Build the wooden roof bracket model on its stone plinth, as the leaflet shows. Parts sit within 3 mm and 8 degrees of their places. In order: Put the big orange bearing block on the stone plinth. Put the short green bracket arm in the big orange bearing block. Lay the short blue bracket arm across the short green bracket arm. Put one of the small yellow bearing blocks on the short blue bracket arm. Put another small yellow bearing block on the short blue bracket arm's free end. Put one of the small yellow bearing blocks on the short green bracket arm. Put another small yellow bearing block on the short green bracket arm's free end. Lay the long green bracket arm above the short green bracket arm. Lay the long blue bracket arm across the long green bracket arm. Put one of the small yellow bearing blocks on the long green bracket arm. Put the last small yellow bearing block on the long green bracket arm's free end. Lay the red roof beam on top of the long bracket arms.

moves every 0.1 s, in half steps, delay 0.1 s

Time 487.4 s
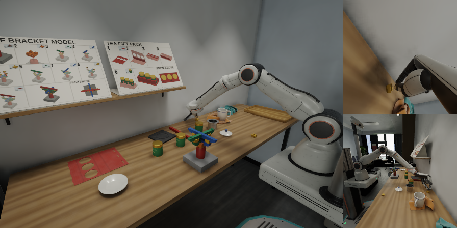C520 R551621581545572553457465583000t521558676i523573678m509564589r485561580l469559572e598523458

R503494500496506504500t502512496i503487495m500499502r500500501l500500501
R504488501490512507500t501496499i500504499m500501505r500499502l500500504
R504482504485518513500t501483501i498521500m500496512r500497507l501497510
R503480503484522518500t500477500i497525500m500499510r500497512l501498506
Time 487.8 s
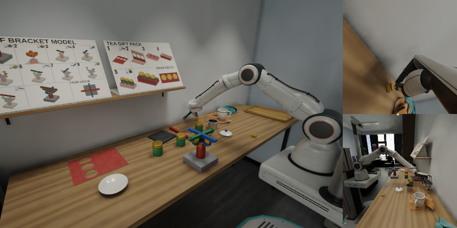C520 R551620581545576546464468588000t522557676i524575678m509564593r486560582l469559575e599523459

R504482501482524519500t500479501m500499510l501499504
R506484503482524519500i499509500m500500503r500499506l500500502
R506486503484524520500t500496500m499500503
R507488501485524522500m499500502r500500501l500500502
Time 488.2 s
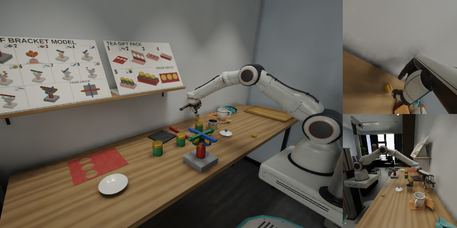C520 R552618580540587527485477596026t522534677i522599678m509562603r486557593l469557582e599525461

R509490503487524523500l501500502
R509492503489524523500m500500501
R508496500489524523500l501499501
R508500500489524523500l501499501
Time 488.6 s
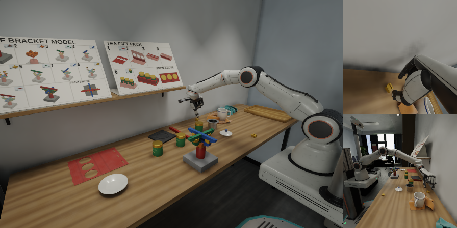C520 R552617580529595514504485599026t522533677i522600678m509562605r486557594l469556584e600526463

R510502501492524523500
R508504500494522524500
R510504498495522526500
R511506500496522521500
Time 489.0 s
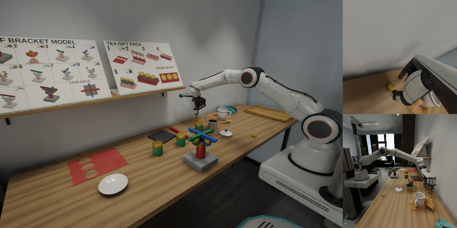C520 R553618580513599503524494597026t522533677i522600678m509562605r486557594l470556584e603527465

R507512498496516516500
R504516498499508510500
R504510498
hold
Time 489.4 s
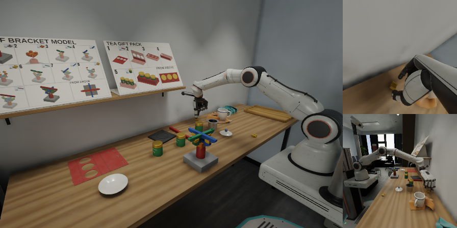C520 R553621579500600500536500593026t522533677i522600678m509562605r486557594l470556584e605527466

R501498499500500500500
hold
hold
hold
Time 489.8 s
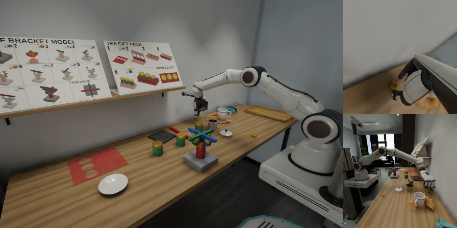C520 R553621579500600500536500593026t522533677i522600678m509562605r486557594l470556584e605527466

R501496499
hold
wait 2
R503512500
R501524501
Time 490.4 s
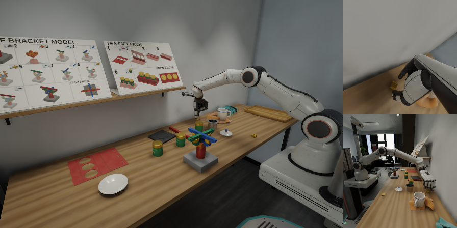C520 R553621579500600500536500593026t522533677i522600678m509562605r486557594l470556584e605527466

R501528501
R501522501t500503500i500497500
R501514499t500505500i500495500
R501508499i500494500
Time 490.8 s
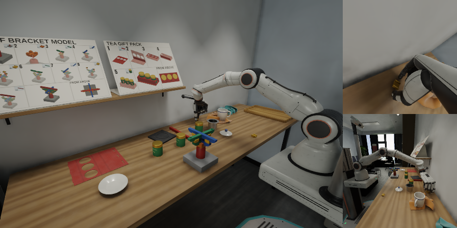C520 R553627580500600500536500593024t522535677i522599678m509562605r486557594l470556584e604530467

Rt500504500i500494500
Rt500504500i500494500
Ri500494500
Rt499504500i500494500
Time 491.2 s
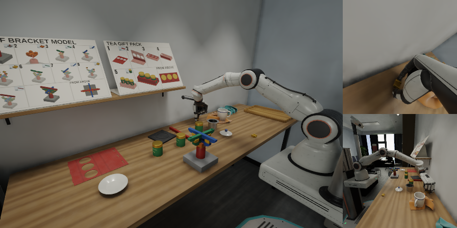C520 R553628580500600500536500593015t522540677i522591678m509562605r486557594l470556584e604530467

Rt499504500i500494500
Rt499504500i500494500
Rt500501500i500496499
Rt501506498i501492497m500500498r500500498l500500498
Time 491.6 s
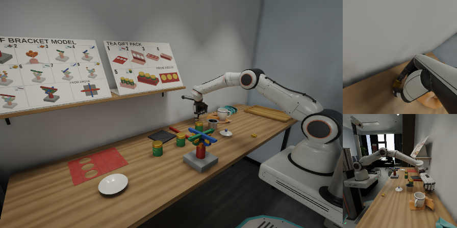C520 R553628580500600500536500593011t521542677i522587679m509562605r486557594l470556584e604530467

R501496499t502511497i502489496m500499495r500500496l501500496
R501484499t502514496i502489496r500500496
R501470499i502489497m500500495r500500496l501501496
R501462499t501514497m500500495r500500496l501501496
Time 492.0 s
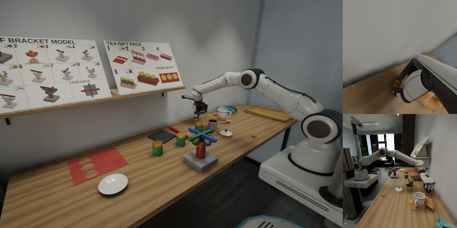C520 R553626580500600500536500593009t522543676i522585678m509561601r486557590l470556581e604529467

R501462499r500501496
R501474499i501487496m500500496r500501496l500501497
Rt501512497m500500496r500501496l500501497
hold
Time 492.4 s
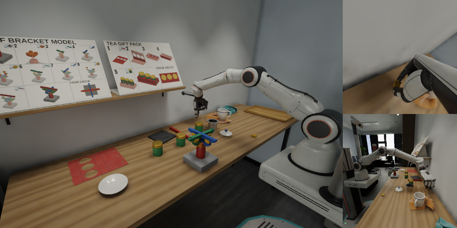C520 R553620580500600500536500593009t521544677i522586678m509562596r486557585l470557576e605527466

Ri502487496m500500496r500501496l500501497
R503496494
R503488473500494503500m500501497r499502498l500501498
R503476448500486506500
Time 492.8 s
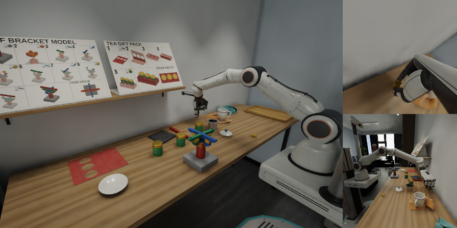C520 R553620579500600500536500593009t521544677i522586678m509562591r486558581l469559573e606523465

R502466422499478507500m500502498r499502499
R503462407497474509500
R502462401499472507500
R502462398499470504500
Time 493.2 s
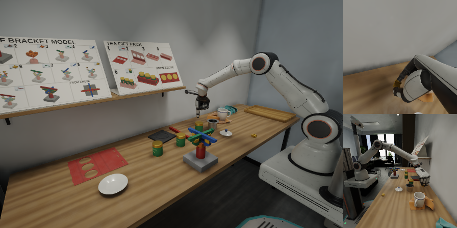C520 R553613561494600500519501598010t521544677i522586678m509564589r486560580l469559572e614503451

R500466401497470503500
R500468398497470500500
R497470398498472496500
R495470397498472493500
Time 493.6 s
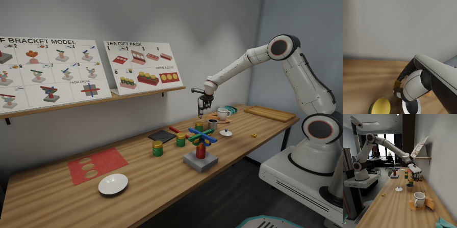C520 R553606539493600500496500600010t521544677i522586678m509564589r486560580l469559572e623490435

R495468397497474492500
R495468400496478493500
R495470397496478496500
R497470398497478497500
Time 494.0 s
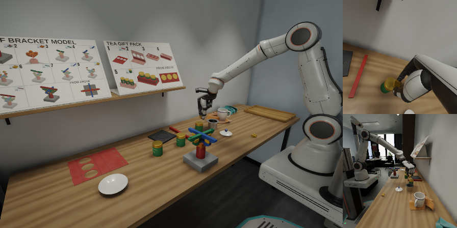C520 R552599516499600499478500597010t521544677i522586678m509564589r486560580l469559572e631483421

R498470397497476500500
R498470397497474500500
R500470398497474500500
R498472400497476500500
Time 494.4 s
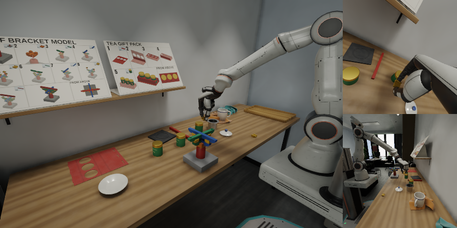C520 R552593494499600500460499592010t521544677i522586678m509564589r486560580l469559572e643479408

R498472397499482499500
R498470397499488499500
R498466397497488497500
R500466398497486497500
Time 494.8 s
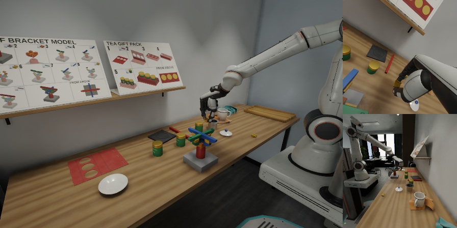C520 R551586471499600502449498586010t521544677i522585678m509564589r486560580l469559572e657479398

R501472402496488499500
R501478408496490499500
R499494431496492499500
R499512460
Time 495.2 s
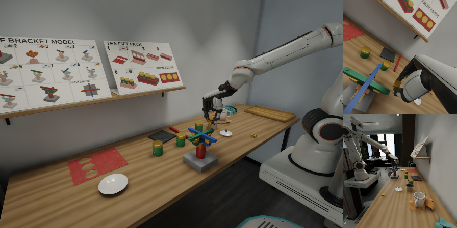C520 R552581451499600502442498582010t521544677i522585678m509564589r486560580l469559572e668480397

R498512484494498500500
hold
hold
hold
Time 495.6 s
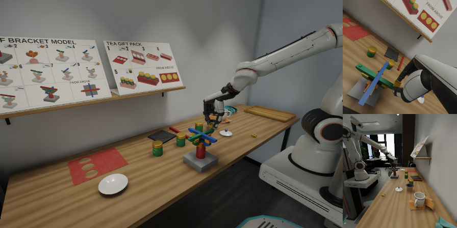C520 R551583447499600500441499581010t521544677i522586678m509564589r486560580l469559572e668480397

R501500499
hold
R501500501500498500500
R501502501501494499500
R503504500503494500500
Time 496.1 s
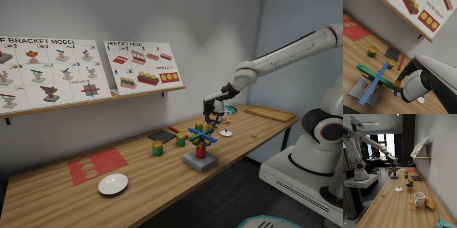C520 R551583447499600500440500580010t521544677i522586678m509564589r486560580l469559572e668480397

R501504499503496500500
R500502500
R501504501
R501506501
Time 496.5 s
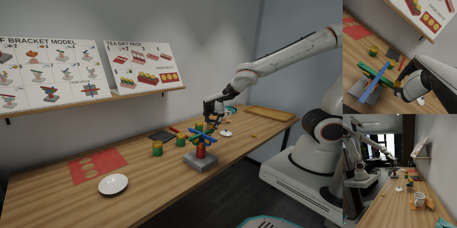C520 R551584447500600502438499578010t521544677i522586678m509564589r486560580l469559572e668480397

R501506501
R501506501500498500500
R501506501
R501504501500498500500
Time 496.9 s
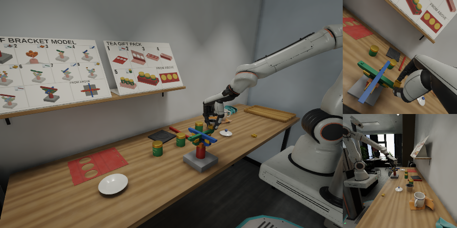C520 R551586447500600502437499578010t521544677i522585678m509564589r486560580l469559572e667480397

R501502501
R501502501500498500500
hold
hold
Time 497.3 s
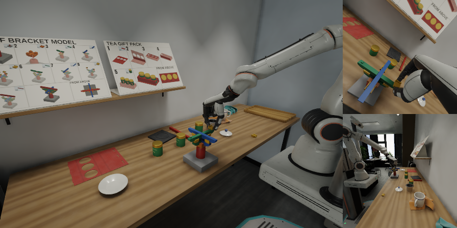C520 R551586447500600502436499577010t521544677i522585678m509564589r486560580l469559572e667480397

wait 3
R501500501
hold
hold
R500500500
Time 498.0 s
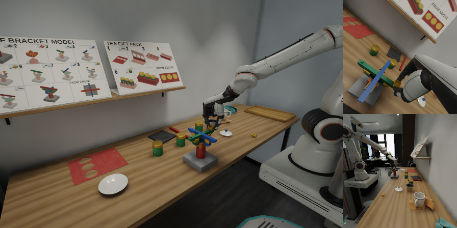C520 R551587447500600502436499577010t521544677i522585678m509564589r486560580l469559572e667480397

Rt500506498i501494498
R501498501t501500500i500499500
Rt500499500i500501500
Rt500499500i500502500
Rt500498500i500502500
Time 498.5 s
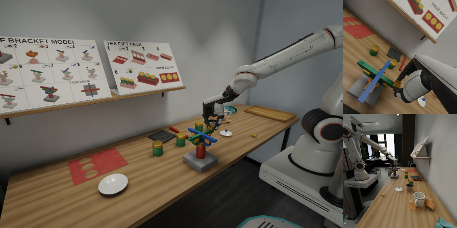C520 R551586447500600502436499577013t522542677i522587679m509564589r486560580l469559572e667480397

Rt500498500i499503500
Rt500492500i499509500m500497504r500499502l501498504
Rt500494500m500499505r500497509l500498505
Rt500497500m500499511r500498508l501497505
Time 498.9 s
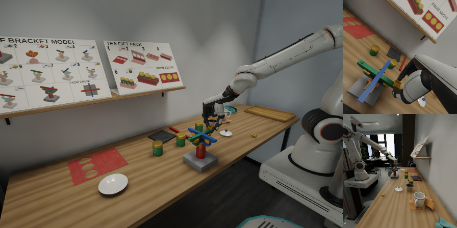C520 R551586447500600502436499577022t521535677i521595678m509562593r486558583l469557575e667480397

Rm500501507r500499504l501499506
R501488501m500500504r500500503l500500505
R501472501m499500503r500500503l500500504
R513454507500508500500t500498500i500502500
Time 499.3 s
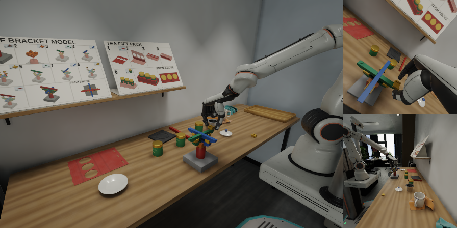C520 R551584447500600502436499577023t521535677i521597679m509562600r486557590l469556582e668480397

R533442520503518497500m500500503r500500503l501500502
R551444531503528494500m500500503r500500503l501500502
R558452538504534493500m500500503
R559472539503534491500m500500503
